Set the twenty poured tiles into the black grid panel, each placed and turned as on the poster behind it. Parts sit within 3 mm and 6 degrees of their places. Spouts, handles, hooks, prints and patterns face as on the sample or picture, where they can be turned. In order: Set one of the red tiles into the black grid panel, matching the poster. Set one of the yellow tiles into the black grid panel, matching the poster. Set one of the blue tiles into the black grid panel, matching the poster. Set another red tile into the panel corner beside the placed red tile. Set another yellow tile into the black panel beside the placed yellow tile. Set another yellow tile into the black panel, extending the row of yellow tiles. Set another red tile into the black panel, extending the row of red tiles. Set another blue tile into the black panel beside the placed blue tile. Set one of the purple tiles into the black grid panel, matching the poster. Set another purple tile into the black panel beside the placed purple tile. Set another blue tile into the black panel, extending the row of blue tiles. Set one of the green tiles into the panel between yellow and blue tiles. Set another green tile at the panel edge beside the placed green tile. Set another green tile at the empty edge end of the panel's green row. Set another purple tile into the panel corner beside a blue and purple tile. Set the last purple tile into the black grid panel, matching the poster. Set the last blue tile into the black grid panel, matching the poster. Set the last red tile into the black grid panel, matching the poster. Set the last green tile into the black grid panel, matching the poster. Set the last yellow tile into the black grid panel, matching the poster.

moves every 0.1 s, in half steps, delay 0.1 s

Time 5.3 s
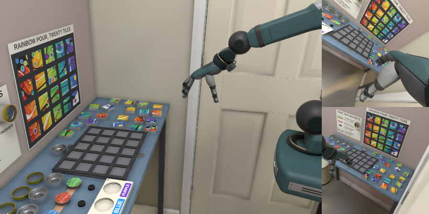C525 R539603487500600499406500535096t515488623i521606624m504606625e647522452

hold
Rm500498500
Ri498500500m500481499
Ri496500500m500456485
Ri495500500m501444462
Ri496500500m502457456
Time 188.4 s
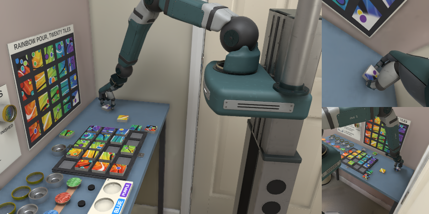C525 R437649563505600508414500551024t515520624i515575625m507544568e497520519

R501466498501498498500
R507452492491510501500
R514444484480524501500t500510498m500501498
R524446470466542500500
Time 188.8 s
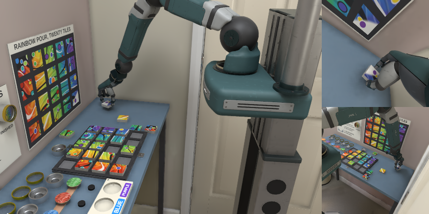C525 R438640561506600506415502553024t515520624i515575625m507544565e500511517

R532456458454558498500
R539468452450568497500
R542476449451572493500
R543484445455574490500
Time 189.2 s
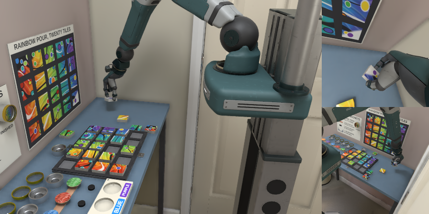C525 R444632552502597476440521577025t515519624i515574625m507545563e503503515

R544490444460576488500
R545492442463576484500
R545494440467578480500
R546498438470578476500
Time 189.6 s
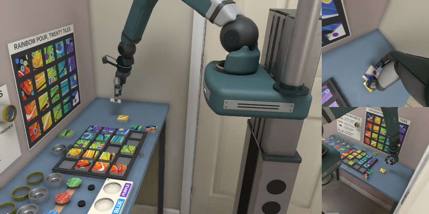C525 R454629537485584448498552585025t515519624i515574625m507545563e505496510

R545500435476578472500
R546502432480578467500
R545504429486576463500
R544508427492576459500
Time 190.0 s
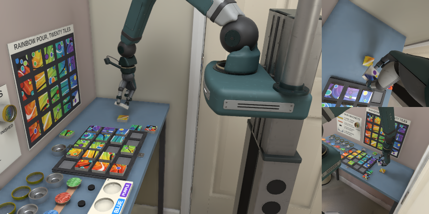C525 R462628525471580447548560564025t515519624i515574625m507545563e505493507

R544510425499574455500
R543516422506570453500
R541522423513564452500
R535530432517554453500
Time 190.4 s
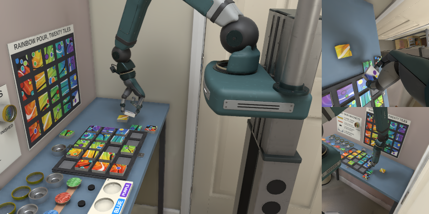C525 R472631509472588463589538523025t515519624i515574625m507545563e500495500

R529536443519544458500
R521542461517528470500
R513540477511516483500
R507524492
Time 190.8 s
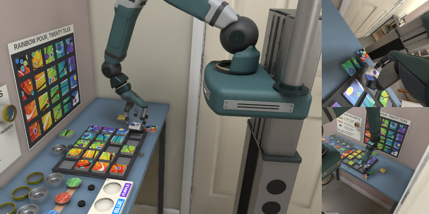C525 R479640497492598483600507494025t515519624i515574625m507545563e489506492

R502508501
hold
hold
R496510499503504499500
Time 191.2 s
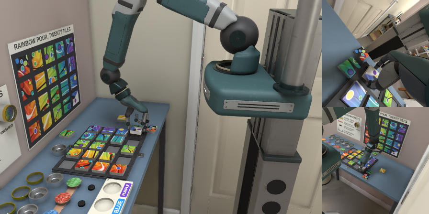C525 R480642496493599484600505492025t515519624i515574625m507545563e489507492

R495518496506506500500
R497518497
R501512498
R502508501
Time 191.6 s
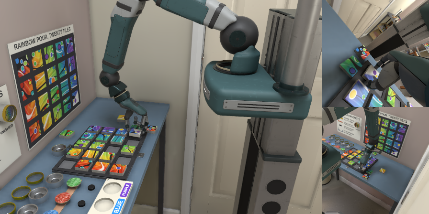C525 R479645496493599487599506490025t515519624i515574625m507545563e487509491

R503504503500502500500
R503502503501502498500
R503502503499502497500
R501502503498500495500
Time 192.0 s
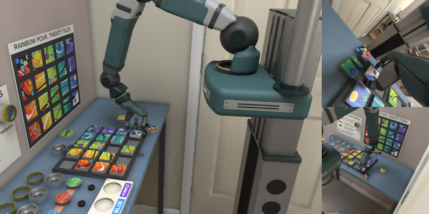C525 R479646496494599487599505489025t515519624i515574625m507545563e487511492

R497504501497500490500
hold
Rt502511499m500500499
hold
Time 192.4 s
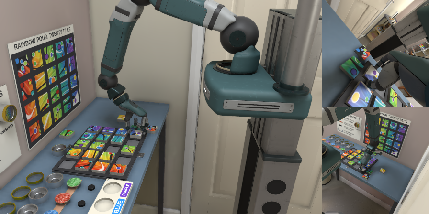C525 R479646496498599486599500489025t515519624i515574625m507545563e486513492

hold
R502500501t501505499i500495499
Rt500500499i500499500m500500501
R504498501t500498500i500502500
R502498501t500498500i500503500
hold
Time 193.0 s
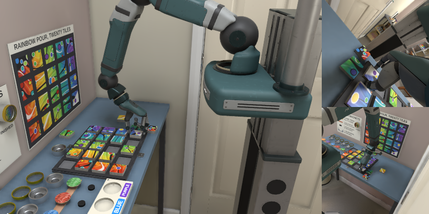C525 R480646496498599486599500488028t515517624i515575625m507545563e486513493

hold
hold
hold
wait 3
R500496500
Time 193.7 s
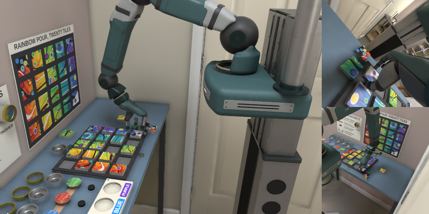C525 R480646496498599486599500488030t515516624i515577625m507545564e486513493

R500490500
R500480500t500499500
R501472504498498499500m500499505
R496468522487492502500i500501500m500500506
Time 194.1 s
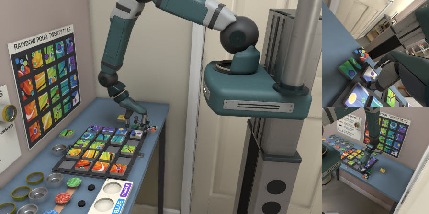C525 R480643496498599485599500489030t515516624i515577625m507545564e487511492

R492472546474486501500m500500506
R489490566461480501500m500500506
R487510572456478499500m500499505
R489526553464482500500
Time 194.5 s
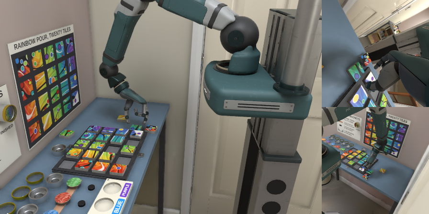C525 R478639507500593464600500501030t515515624i515578625m507544572e490511500

R493532531477488500500
R496522511
hold
R501500498500500500500
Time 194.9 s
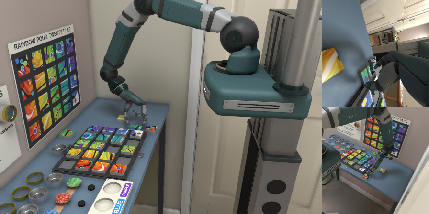C525 R477643512504587450600500508030t515515624i515578625m507543574e490522509

hold
hold
R500512500t500498500i500502500
R500524500
R498526499
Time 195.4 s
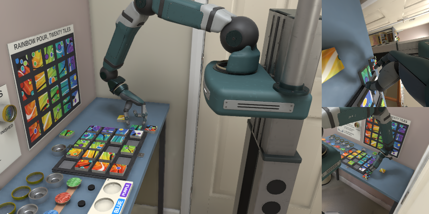C525 R477644512504587450600500508031t515515624i515578625m507543574e490523509

R498520499
R500512500
hold
hold
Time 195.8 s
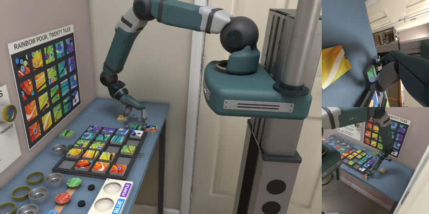C525 R477649512504587450600500508033t515514624i515580625m507543574e489527509

hold
Rt500506500i500495500
hold
hold
Rt501500500i500500501
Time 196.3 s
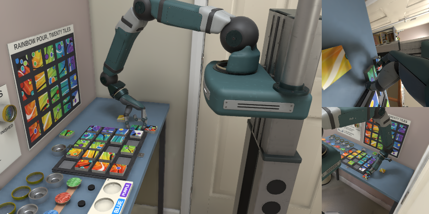C525 R477649512504587450600500508028t515517624i515577625m507543574e489527509

Rt501503500i501496500
Rt501507499i501492499m500500497
Rt500510498i501489498
Rm500500497
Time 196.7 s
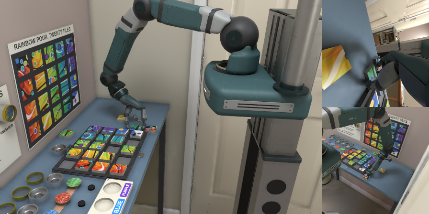C525 R477649512504587450600500508026t515518624i515575625m507543572e489527509

R501500503508508501500t501511499i501490499m500500497
R501498509521520501500t501511499m500500497
R502496511534532500500m500500497
R502496507544544497500m500500497
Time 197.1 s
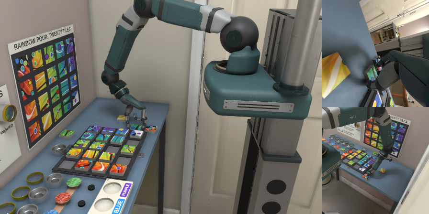C525 R477649514498593464600500494025t515519624i515575625m507543568e490523509

R500498500543546492500
R499498496535538491500m500500497
R499490497524526494500
R500474500
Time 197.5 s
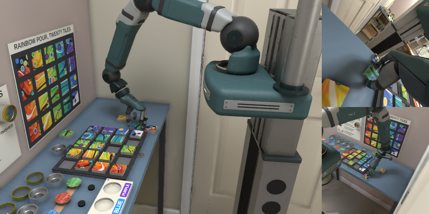C525 R477648515496599489595500468025t515519624i516575626m507543566e490519507

R501458498501496504500m500501498
R502446494493484512500
R504444489487468523500
R506450483483450536500
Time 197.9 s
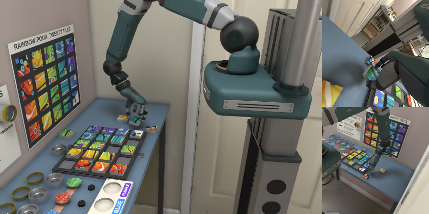C525 R477639514491599487596506473025t515519624i516575626m507544563e492510505

R506460479482438543500
R506470477484430545500
R504480476487426542500
R502484477491424542500
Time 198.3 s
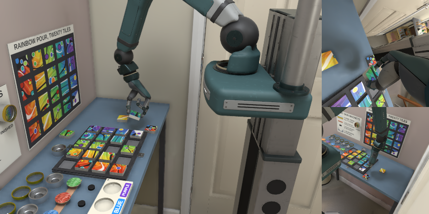C525 R477631509471590466592536517025t515519624i516575626m507544563e500494501

R500488477496422539500
R499492474502422537500
R496494475505422534500
R496496475508420531500
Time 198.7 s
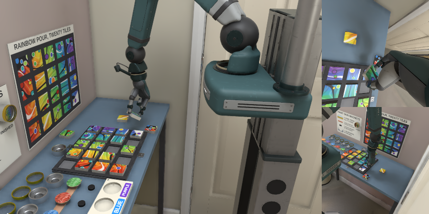C525 R477628502474580446547559565025t515519624i516575626m507544563e506485496

R496496475512418530500
R497498473516418527500
R496500471518420526500
R496502471523422523500
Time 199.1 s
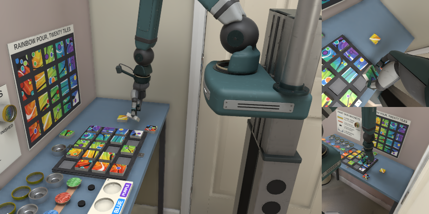C525 R477628497490582444496556583025t515519624i516575626m507544563e507483494

R496504469526420522500
R497504467529420521500
R496508464531422520500
R497510463533424520500
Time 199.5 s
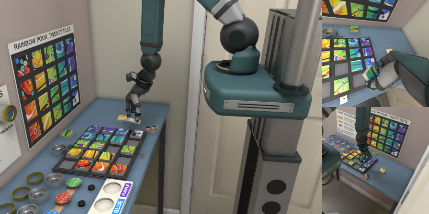C525 R477629491505592461440534572025t515519624i516575626m507544563e505484490

R498514463537426522500
R501520462539426521500
R502526465538432518500
R501532468536440517500
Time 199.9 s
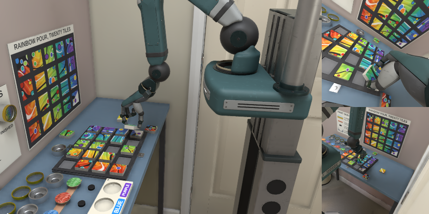C525 R477633485505600492406507533025t515519624i516575626m507544563e499489485

R501538475529454513500
R502542482520470509500
R502532490511484506500
R499514496
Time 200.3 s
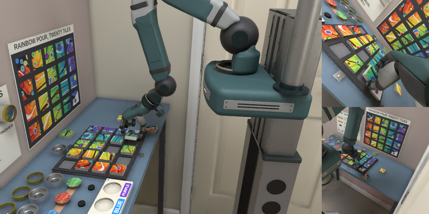C525 R477641481496599511400496503025t515519624i516575626m507544563e489502482

hold
hold
Rt502510498m500501499
R500506500
R500514500498502499500
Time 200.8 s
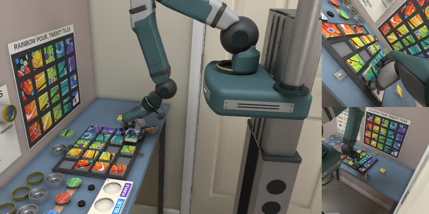C525 R477642481495599512400495502025t515519624i516575626m507545563e487505481

R500516500497504501500
R500514500
R500510500
R502506501
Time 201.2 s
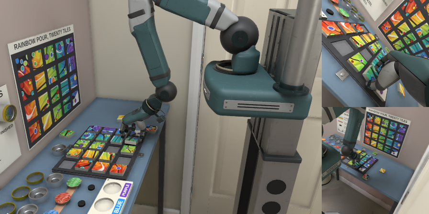C525 R477645481495599511400494504026t516519624i516575626m507545562e486509482

R503502503
R505502504499502497500
R503502503499502496500
R500504500499500491500
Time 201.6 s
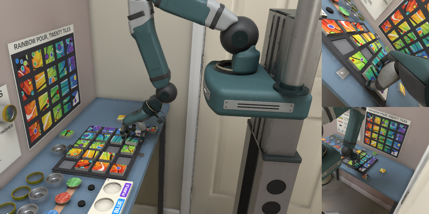C525 R477646481495599511400495505026t516519624i516575626m507545562e485509482

R500504500499500491500t500508499i500489498
hold
hold
R500500500t501507500i501492499
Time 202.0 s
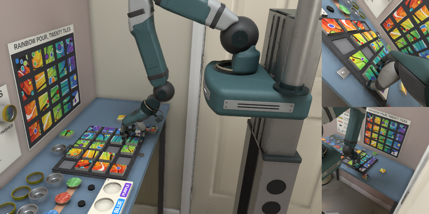C525 R477646481500599510400500505025t515520624i515575625m507545562e486508482

R499498502t500502500i500498500
Rt500499500i500502500
Rt500497499i500504500
hold
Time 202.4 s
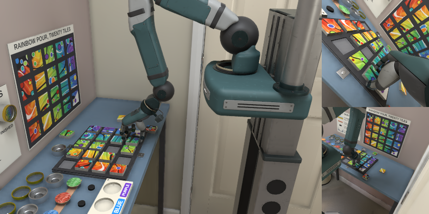C525 R477646481500599510400500505028t515518624i515576626m507545562e486507482

hold
hold
R500486500
R499470504
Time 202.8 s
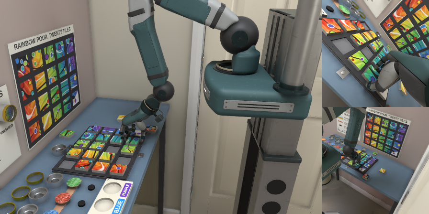C525 R477646482500599510400500505031t515516624i515579626m507545562e486507482

R498460523503504499500t500500501m500499504
R501458549506506500500m500499506
R518468585511512498500i500499500
R537486609514518497500m500500506
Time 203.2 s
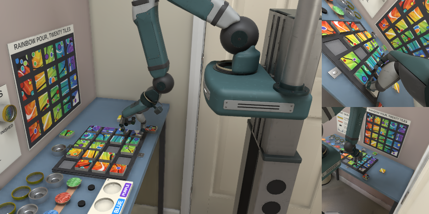C525 R477638487501599512400500507031t515516624i515579625m507544565e492499485

R556506603515518499500t500499500m500500506
R566522581515516499500
R556532552511510498500m500499503
R538534531507506498500
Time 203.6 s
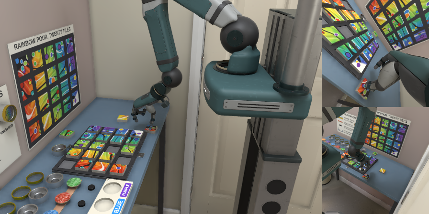C525 R488638507504598522402500519031t515515624i515578626m507544573e497500503

R520524516
hold
hold
hold
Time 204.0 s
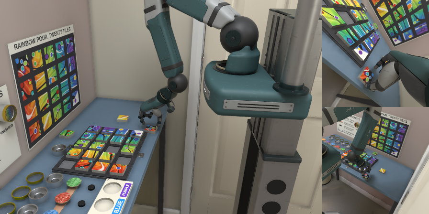C525 R493643511505597525403500522030t515515624i515578626m507543574e496507509

R500512500t500499500i500502500
R500524500
R499526502
R500520500
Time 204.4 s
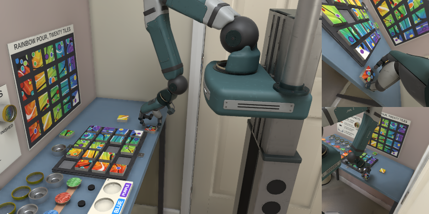C525 R493647511505597525403500522032t515514624i515580626m507543574e495512510

R500512500
R500504500500500500500
hold
hold
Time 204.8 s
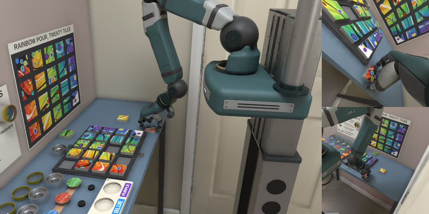C525 R493649511506597525403500522032t515514624i515580625m507543574e494513510

Rt500505500i500495500
hold
Rt500505500i500495500
Rt500504500i500494500
Rt500502500i500497500
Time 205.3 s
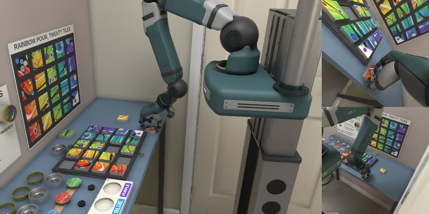C525 R493649511506597525403500522026t515518625i515575626m507543574e494513510

Rt501506499i501493499m500500498
Rt501510498i501490498m500500497
Rm500500497
R490500505504494499500t500512498i501489498m500500497
R474500514513484498500m500500497
R466502517522472497500m500500497
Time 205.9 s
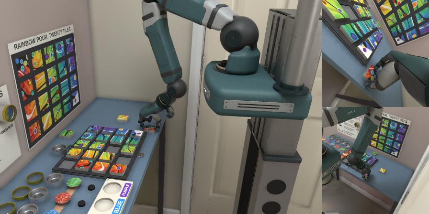C525 R491649512505596528402500519025t515519624i515574625m507543570e494513510

R470502512531464496500m500500497
R481502506534464500500
R494502500532470501500m500500497
R501502498521480501500
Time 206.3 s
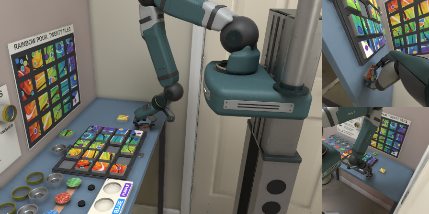C525 R485649515495586551400500492025t515519624i515574625m507543566e491518508

hold
R500502500502498501500m500501498
hold
hold
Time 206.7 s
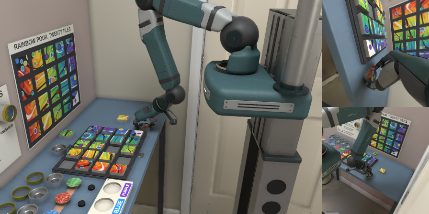C525 R485649515493584554401500488025t515519624i515574625m507544564e491519508

Rt501506499i501495499
Rt501500500i500500501m500499501
Rt500498500i500502500
Rt500496500i500504500
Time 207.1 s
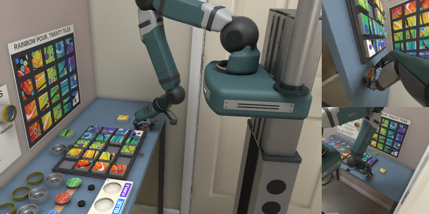C525 R485649515493584554401500488027t515518624i515576626m507544564e491519508

Rt500496500
Rt500497500
Rt500499500i500502500m500500504
Ri500501500m500500506
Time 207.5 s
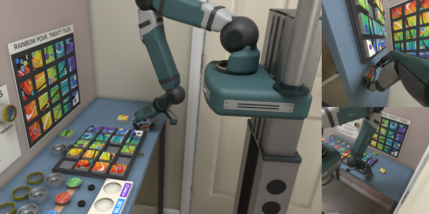C525 R485649515493584554401500488031t515514624i515579626m507543564e491519508

R500492500m500500506
R500478500m500500506
R500472500494506500500
R499474504479518499500
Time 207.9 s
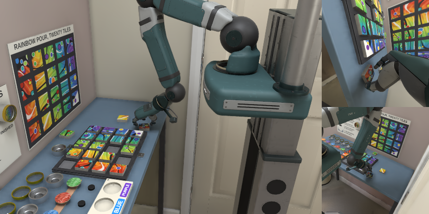C525 R485646515494584554401500488032t515514624i515579626m507543572e491517508

R497480508467534498500
R497486509457548501500m500500501
R498490510453558506500
R498492510454564511500
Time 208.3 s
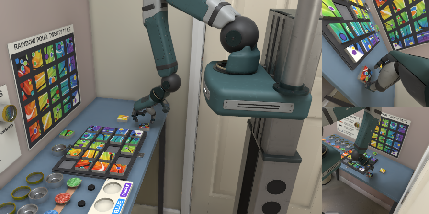C525 R485642516505597525403499523032t515514624i515579626m507543574e498504508

R501494509456566516500
R503496510460568522500
R505500508463568527500
R506502506465566532500
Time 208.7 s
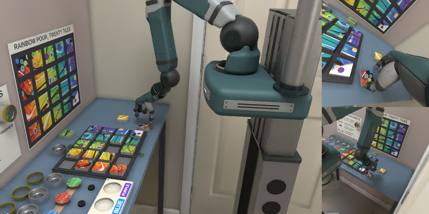C525 R485642516496600496422500563032t515514624i515579626m507543574e501502511

R509504505471560534500
R509506503477552534500
R508508503483540530500
R506508502489528524500
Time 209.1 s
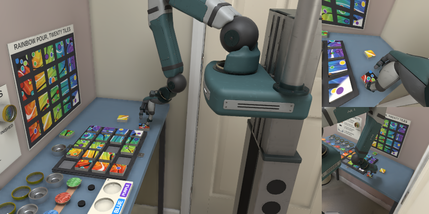C525 R486643517465592483457500590032t515514624i515579626m507543574e499511516

R504506501494518517500
hold
hold
hold
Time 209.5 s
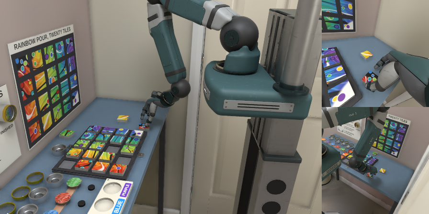C525 R486643517456588484465500594032t515514624i515579626m507543574e498515518

R500514500500500500500t500498500i500502500
R500524500499502502500
R500526500i500501500
R500520500500500500500
